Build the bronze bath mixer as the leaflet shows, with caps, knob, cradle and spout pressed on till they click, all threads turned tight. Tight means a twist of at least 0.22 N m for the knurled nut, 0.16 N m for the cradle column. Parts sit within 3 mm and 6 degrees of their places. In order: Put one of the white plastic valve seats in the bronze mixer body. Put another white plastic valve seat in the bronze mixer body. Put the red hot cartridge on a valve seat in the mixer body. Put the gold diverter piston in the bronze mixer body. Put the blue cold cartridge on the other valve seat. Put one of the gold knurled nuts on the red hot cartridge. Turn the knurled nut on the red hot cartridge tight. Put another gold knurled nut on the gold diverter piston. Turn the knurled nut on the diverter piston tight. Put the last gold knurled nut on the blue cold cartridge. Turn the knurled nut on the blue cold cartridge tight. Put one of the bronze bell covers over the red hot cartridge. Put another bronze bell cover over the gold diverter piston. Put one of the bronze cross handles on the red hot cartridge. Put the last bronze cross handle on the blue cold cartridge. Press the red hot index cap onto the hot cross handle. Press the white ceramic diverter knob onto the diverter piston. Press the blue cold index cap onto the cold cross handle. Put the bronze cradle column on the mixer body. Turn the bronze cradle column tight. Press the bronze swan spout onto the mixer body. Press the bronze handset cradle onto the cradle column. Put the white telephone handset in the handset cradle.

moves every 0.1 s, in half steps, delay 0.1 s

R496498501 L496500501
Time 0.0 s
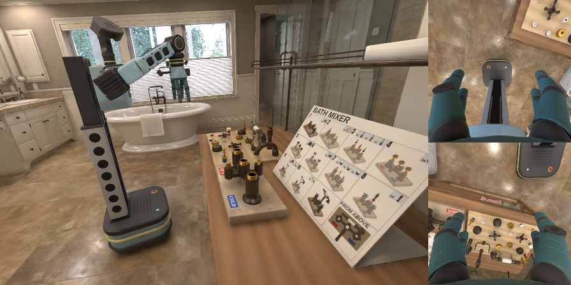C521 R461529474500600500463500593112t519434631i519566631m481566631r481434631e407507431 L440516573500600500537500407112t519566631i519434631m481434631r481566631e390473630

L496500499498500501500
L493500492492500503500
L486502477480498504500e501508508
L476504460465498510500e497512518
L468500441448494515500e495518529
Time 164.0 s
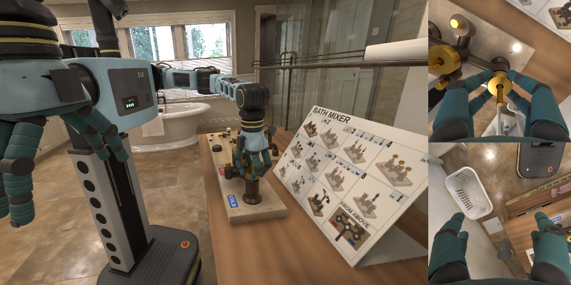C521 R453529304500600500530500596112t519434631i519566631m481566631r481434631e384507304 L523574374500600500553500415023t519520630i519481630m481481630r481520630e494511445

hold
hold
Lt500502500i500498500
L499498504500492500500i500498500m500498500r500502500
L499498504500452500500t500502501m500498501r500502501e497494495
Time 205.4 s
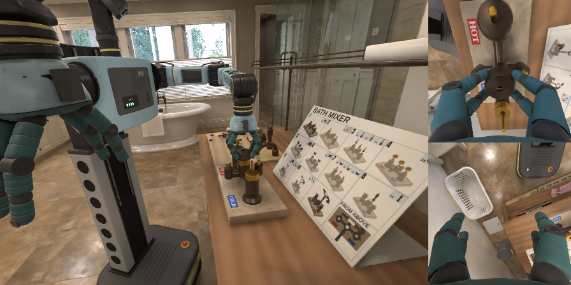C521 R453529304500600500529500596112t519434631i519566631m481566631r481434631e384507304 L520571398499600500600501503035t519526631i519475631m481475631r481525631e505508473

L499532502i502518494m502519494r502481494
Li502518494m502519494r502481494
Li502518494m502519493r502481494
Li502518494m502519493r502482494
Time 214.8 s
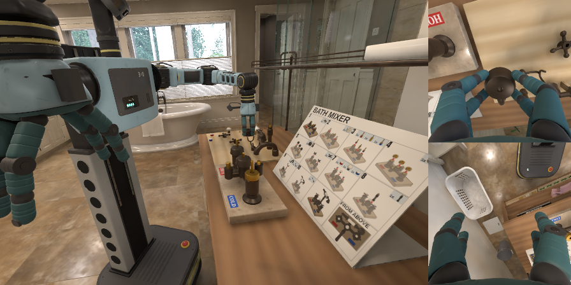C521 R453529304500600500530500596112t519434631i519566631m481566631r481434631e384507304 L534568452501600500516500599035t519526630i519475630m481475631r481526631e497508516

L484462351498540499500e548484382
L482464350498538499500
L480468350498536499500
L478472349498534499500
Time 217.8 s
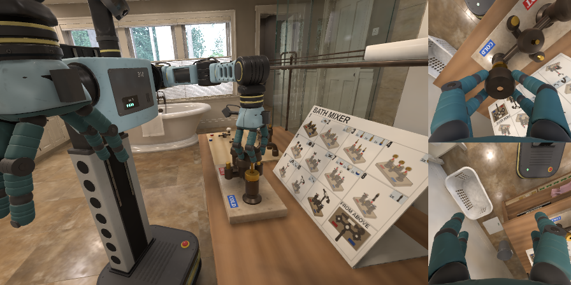C521 R453529304500600500530500596112t519434631i519566631m481566631r481434631e384507304 L523558374501600500562500578035t519526630i519475630m481475631r481527631e495504446

L497522503
L497530503
L497540503
L499548504
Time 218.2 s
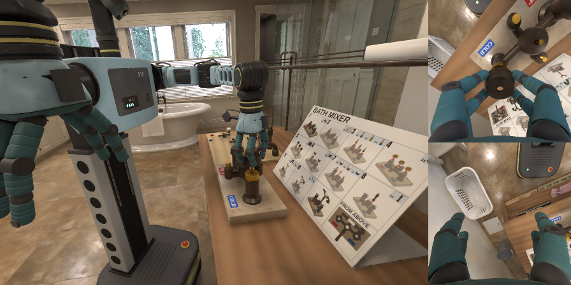C521 R453529304500600500530500596112t519434631i519566631m481566631r481434631e384507304 L523563374502600499562500578035t519526630i519475630m481475631r481527631e495507447

L497552503
L497550503
L498546501
L499530502i500512497m500512497r500486496
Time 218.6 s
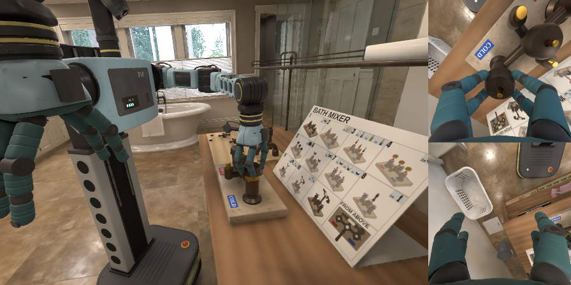C521 R453529304500600500530500596112t519434631i519566631m481566631r481434631e384507304 L523572374502600499562500578035t519526630i519475630m481475631r481527631e495512446

Lt500495499i500511497m500511497r500487496
hold
hold
Lt500496499i500508498m500508498r500490498
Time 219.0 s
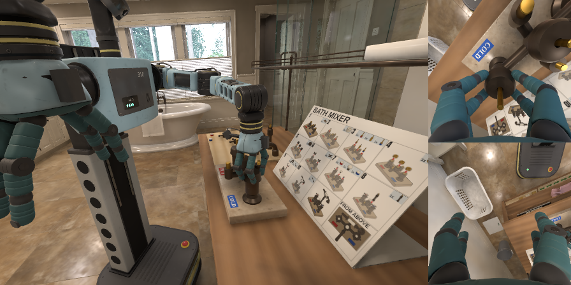C521 R453529304500600500530500596112t519434631i519566631m481566631r481434631e384507304 L523575374502600499562500578035t519526630i519475630m481475631r481527630e494513446

Lt500499500i500503500m500503500r500497500
Lt500501500i500499500m500499500r500501500
Lt500503500i500497500m500497500r500503500
Lt500505500i500495500m500495500r500504500
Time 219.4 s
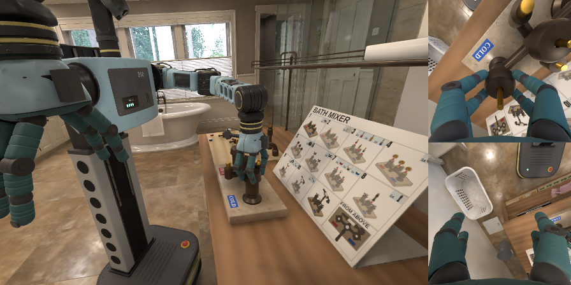C521 R453529304500600500530500596112t519434631i519566631m481566631r481434631e384507304 L523575374502600499562500578039t519528631i519473631m481473631r481529631e494513446

hold
Lm500496500
Li500497500m500497500r500502500
L497496503
L497482503
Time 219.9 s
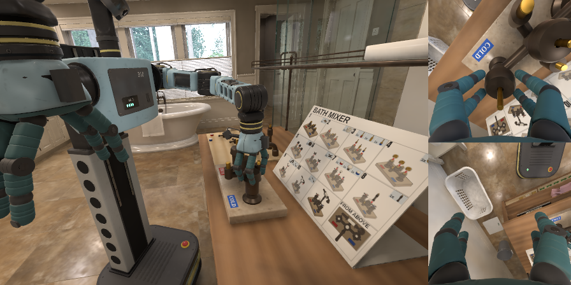C521 R453529304500600500530500596112t519434631i519566631m481566631r481434631e384507304 L523575374502600499562500578047t519532631i519468631m481468631r481532631e494513446

L497466505
L487448519t499501500
L475440539i500499500m500499500r500501500e531466554
L459438574499498502500e545468593
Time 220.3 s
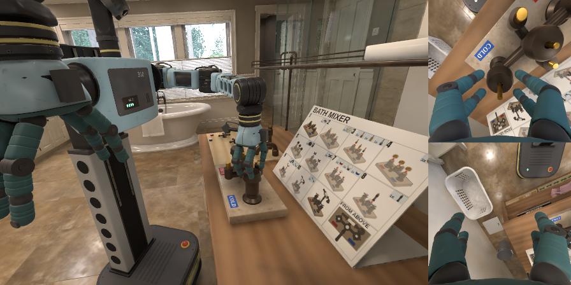C521 R453529304500600500530500596112t519434631i519566631m481566631r481434631e384507304 L521567376502600499562500578049t519533631i519468630m481468631r481532631e497509451

L447442604499496502500t500503500i500497500m500497500r500503500e549470619
L446450631501494502500
L451462644501494502500t500504500i500496500m500496500r500504500
L465474652503492503500
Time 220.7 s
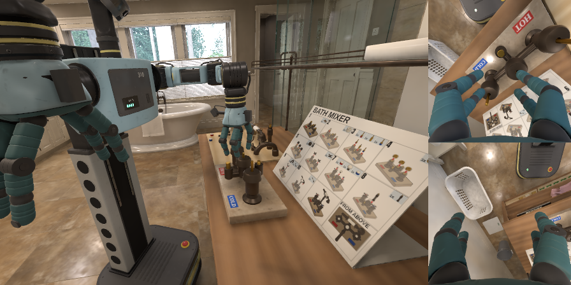C521 R453529304500600500530500596112t519434631i519566631m481566631r481434631e384507304 L513559396502600498560500580054t518535631i519465630m481465631r481535631e505505473

L479488656501490502500t500503500i500496500m500496500r500503500
L493506658503490503500
L504520656503488503500t500503500i500497500m500497500r500503500e473504646
L514534655503488503500
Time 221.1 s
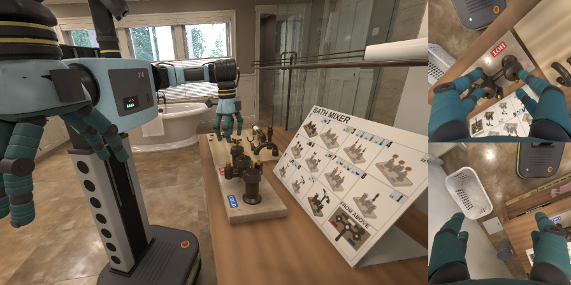C521 R453529304500600500530500596112t519434631i519566631m481566631r481434631e384507304 L511558422502600498555500583060t518538631i519462630m481462631r481538631e504506500

L519542652503488503500t500503500i500497500m500497500r500504500
L522552649501488502500
L521556646501488502500t500503500i500496500m500496500r500504500
L521560646502488501500
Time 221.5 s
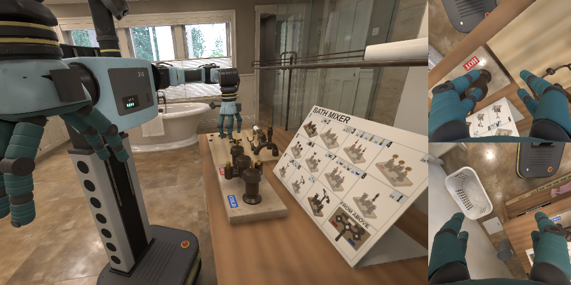C521 R453529304500600500529500596112t519434631i519566631m481566631r481434631e384507304 L515566448501600498549501587066t518541631i519459630m481459631r481541631e493508522

L519558646504490501500
L519558646504490501500
L519554646502490501500
L521554646502490501500
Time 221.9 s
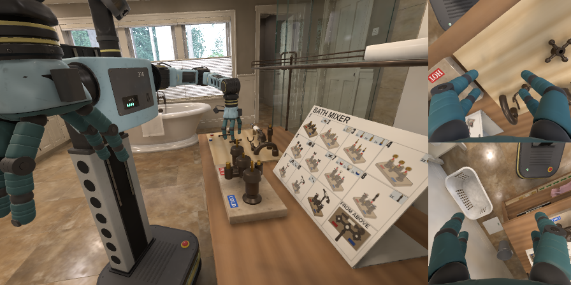C521 R453529304500600500530500596112t519434631i519566631m481566631r481434631e384507304 L518577473500600499544501590069t518543631i519457630m481457631r481543631e479509537

L521550644502492501500
L524548641502494501500
L525542629
L522532603
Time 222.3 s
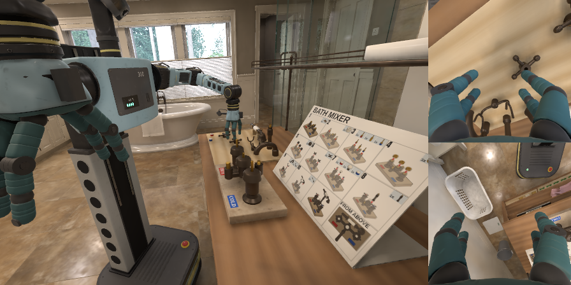C521 R453529304500600500530500596112t519434631i519566631m481566631r481434631e384507304 L523585497499600499540501592069t518543631i519457630m481457631r481543631e467508545

L516520571501498498500
L509510538
hold
hold
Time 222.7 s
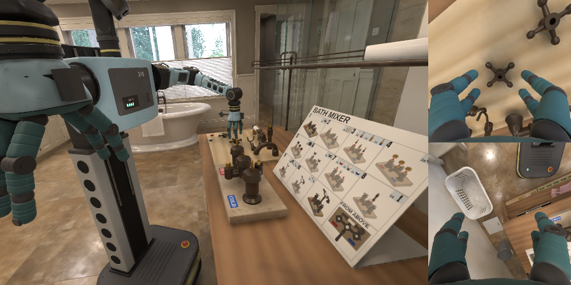C521 R453529304500600500530500596112t519434631i519566631m481566631r481434631e384507304 L525588506500600499539501592069t518543631i519457630m481457631r481543631e465508546

hold
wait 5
L499500498
hold
hold
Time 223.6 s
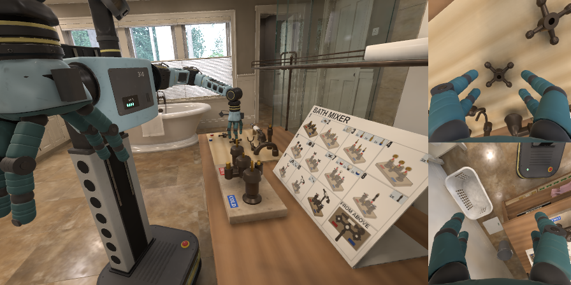C521 R453529304500600500530500596112t519434631i519566631m481566631r481434631e384507304 L525588506500600500539500592069t518543631i519457630m481457631r481543631e465508546

hold
L498508499
L498518499
L498532501
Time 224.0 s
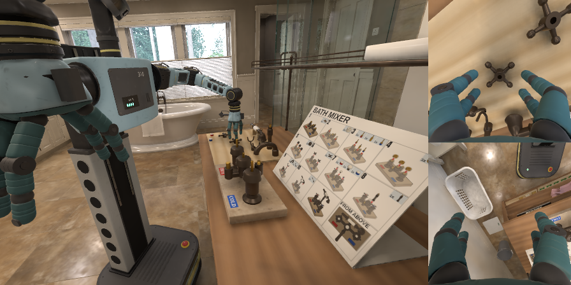C521 R453529304500600500530500596112t519434631i519566631m481566631r481434631e384507304 L525589506500600500539500592069t518543631i519457630m481457631r481543631e465508546

L498538501
L498538501
L498530499
L498518499
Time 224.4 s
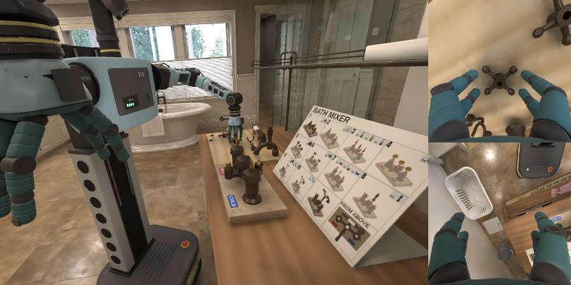C521 R453529304500600500530500596112t519434631i519566631m481566631r481434631e384507304 L525596506500600500539500592069t518543631i519457630m481457631r481543631e467509545

hold
hold
Lt500493500i500507500m500507500r500493500
Lt500498500i500503500m500503500r500497500
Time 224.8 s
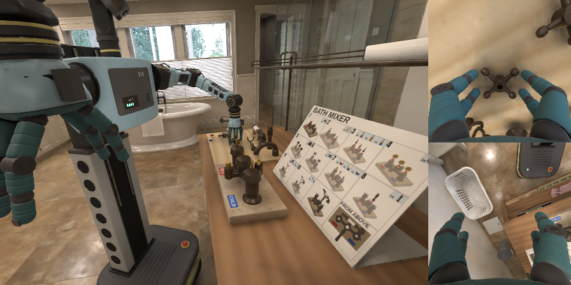C521 R453529304500600500530500596112t519434631i519566631m481566631r481434631e384507304 L525597506500600500539500592068t518542631i519458630m481458631r481542631e467510544

Lt500494500i500509500m500509500r500491500
Lt500494500i500506500m500505500r500495500
Lm500505500r500495500
Lt500495500i500505500m500505500r500499500
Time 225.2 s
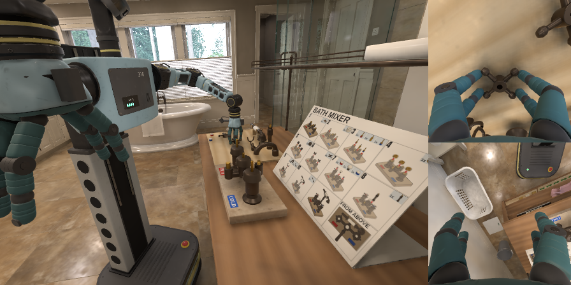C521 R453529304500600500530500596112t519434631i519566631m481566631r481434631e384507304 L525597506500600500539500592055t518535631i519464631m481464631r481536631e467510544

Lt500498500i500505500m500505500r500495500
Lt500495500i500511499m500511499r500489499
Lt500492499i500514498m500514498r500485498
Lm500513498r500486498
Lr500487498
hold
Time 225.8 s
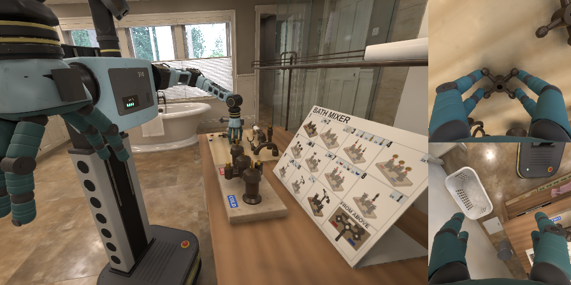C521 R453529304500600500530500596112t519434631i519566631m481566631r481434631e384507304 L525597506500600500539500592052t518535631i519466631m481466631r481535631e467510544

hold
L498484499
L498466493
L497446464
L496434431500502500500
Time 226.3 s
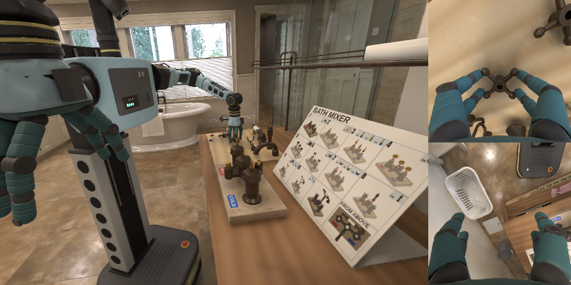C521 R453528304500600500530500596112t519434631i519566631m481566631r481434631e384507304 L525592504500600500539500592052t518535631i519466631m481466631r481535631e466509545

L494426397500506500500
L493424378500510500500e553498471
L492424369500514500500e564496461
L490426367500516500500e574494449
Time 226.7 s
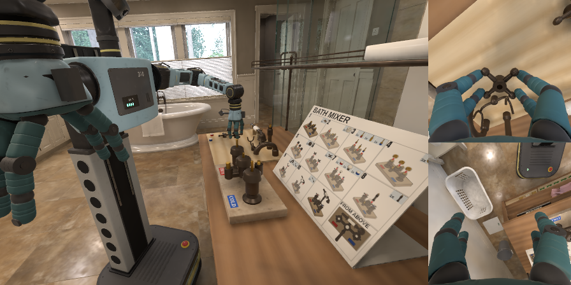C521 R453528304500600500530500596112t519434631i519566631m481566631r481434631e384507304 L524580485500600500544500590052t518535631i519466631m481466631r481535631e474509541

L488428366500516500500e579494438
L489428364498516499500e579494430
L487430364498518499500e580490418
L485432363498518499500e575488412
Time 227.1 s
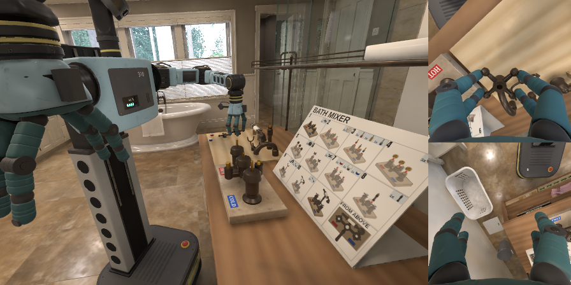C521 R453529304500600500530500596112t519434631i519566631m481566631r481434631e384507304 L522567461500600500552500585052t518535631i519466631m481466631r481535631e488508529

L483438361498516499500e575482398
L484446359498514499500e567482390
L483462361498512499500e558484383
L481478369498510499500
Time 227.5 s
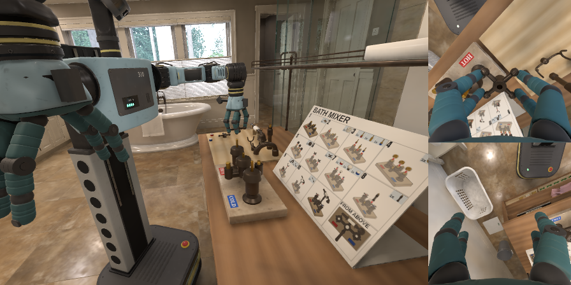C521 R453529304500600500530500596112t519434631i519566631m481566631r481434631e384507304 L520558437501600500560499580052t518535631i519466631m481466631r481535631e500504511

L482492396
L488498428
L493502465
L497502489
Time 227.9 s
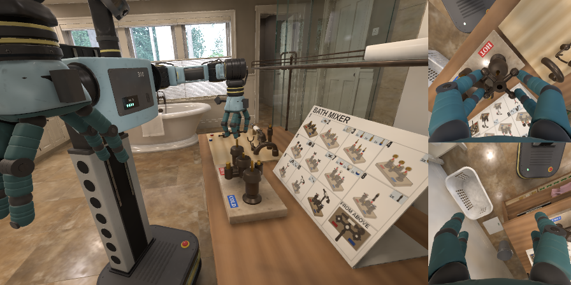C521 R453529304500600500530500596112t519434631i519566631m481566631r481434631e384507304 L518557421500600500562500579052t518535631i519466631m481466631r481535631e504504497

hold
hold
hold
hold
hold
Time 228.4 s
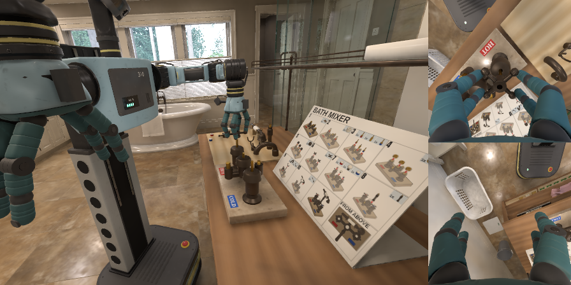C521 R453529304500600500530500596112t519434631i519566631m481566631r481434631e384507304 L518557421501600499562500579052t518535631i519466631m481466631r481535631e504504497

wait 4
L499498504
hold
hold
hold
L499504504
L499510504
L499516504
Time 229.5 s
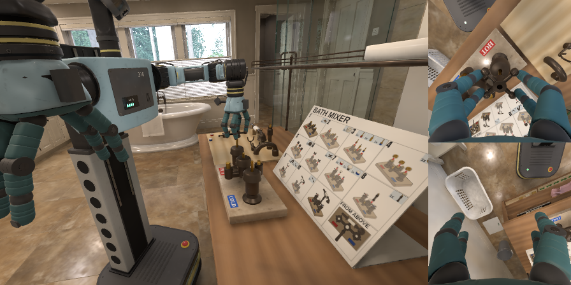C521 R453529304500600500530500596112t519434631i519566631m481566631r481434631e384507304 L518558421501600499562500579052t518535631i519466631m481466631r481535631e504505497

L499520504
L499526504
L499534502
L498540501
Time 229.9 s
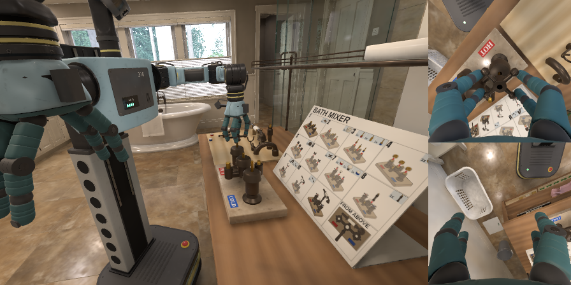C521 R453529304500600500530500596112t519434631i519566631m481566631r481434631e384507304 L518562422501600500562500579052t518535631i519466631m481466631r481535631e504507497

L498538501
L499526504
hold
hold
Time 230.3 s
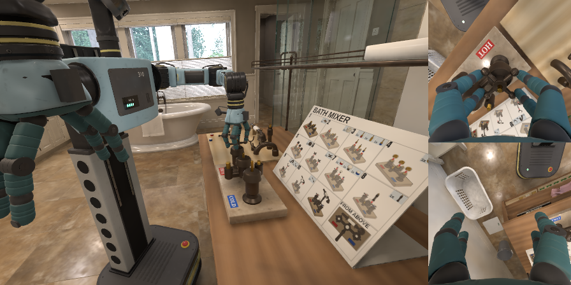C521 R453529304500600500530500596112t519434631i519566631m481566631r481434631e384507304 L518568422500600500562500579052t518535631i519466631m481466631r481535631e504509497

hold
L498500501t500494500i500509499m500510499r500490499
Lt500498500i500503500m500503500r500497500
Lt500501500i500499500m500499500r500501500
Lt500503500i500497500m500497500r500503500
Lt500505500i500495500m500495500r500505500
Lt500508500i500491500m500492500r500508500
Lt500506500i500493500r500506500
